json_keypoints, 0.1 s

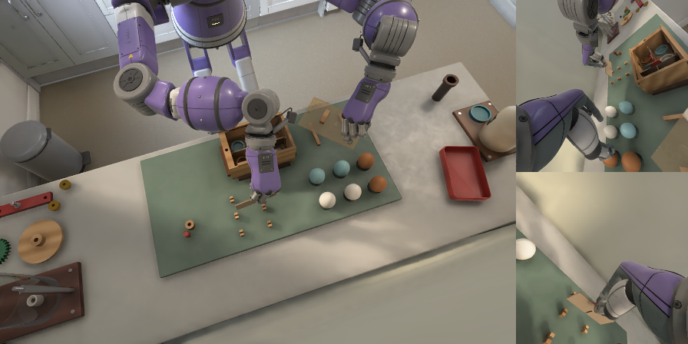R 661 -43 139, 8 -31 -95, 100 -2 10, 0, tips 15 38 124, 16 52 126, 6 44 70, -10 41 62. L 594 232 178, 26 15 -95, -50 86 0, 30, tips 15 -16 124, 15 -78 125, 6 -44 74, -10 -40 66. Base. Camera 888 -88 825, -38 8 -92, 30 95 -4
{"right": {"points": [651.3, -6.0, 252.4, 651.5, -43.2, 137.9, 671.4, -43.6, 139.8], "thumb": [14.9, 38.1, 124.4], "index": [16.5, 52.2, 125.8], "middle": [6.3, 43.6, 69.9], "ring": [-10.0, 40.5, 61.8]}, "left": {"points": [562.2, 213.6, 292.5, 581.2, 253.7, 178.2, 606.3, 210.5, 178.2], "thumb": [15.3, -15.7, 124.4], "index": [15.3, -77.6, 125.3], "middle": [6.0, -43.9, 73.8], "ring": [-10.0, -40.1, 65.9]}, "base": [0.0, 0.0, 0.000]}

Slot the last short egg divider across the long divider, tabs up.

{"right": {"points": [631.4, -4.9, 282.8, 635.4, -42.0, 168.3, 655.3, -40.3, 170.2], "thumb": [15.1, 42.9, 122.7], "index": [17.0, 47.1, 123.9], "middle": [6.4, 43.5, 69.8], "ring": [-10.0, 40.4, 61.7]}, "left": {"points": [562.1, 213.6, 292.4, 581.1, 253.6, 178.1, 606.2, 210.5, 178.1], "thumb": [15.2, -15.9, 124.4], "index": [14.5, -78.2, 125.2], "middle": [6.0, -43.9, 73.7], "ring": [-10.1, -40.6, 65.9]}}
